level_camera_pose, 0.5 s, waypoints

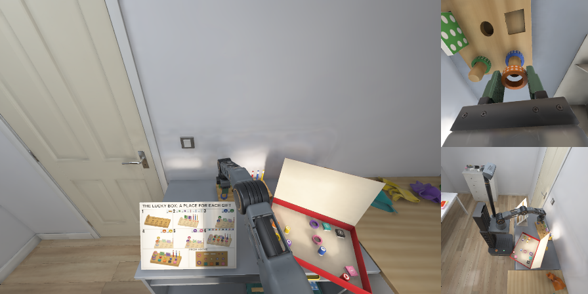R 23 697 631, 0 100 1, 17 0 -99, 43. Base. Camera 808, 0 53 85, 100 0 0
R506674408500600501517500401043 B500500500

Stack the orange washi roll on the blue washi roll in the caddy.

R505683408500600500517500401038
